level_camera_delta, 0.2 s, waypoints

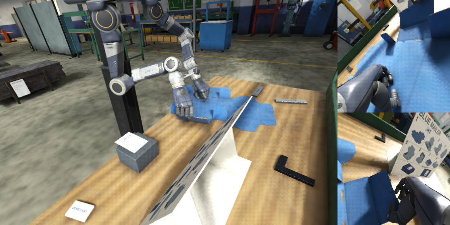R 45 443 672, -3 99 10, 31 10 -95, 16, tips 17 25 106, 17 68 107, 6 43 74, -10 40 66, -22 39 60. L 156 524 951, 0 100 -1, -54 1 84, 11, tips 16 -29 104, 18 -66 105, 6 -43 73, -10 -40 65, -21 -39 59. Base. Camera 521, -4 53 85, 100 8 0

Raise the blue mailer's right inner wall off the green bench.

R504489509500499500499t500500500i500497499m500500500r500500500l501500500 L500506502501500500504t501503502i499497502m500500500r500500500l501501500 B500500500
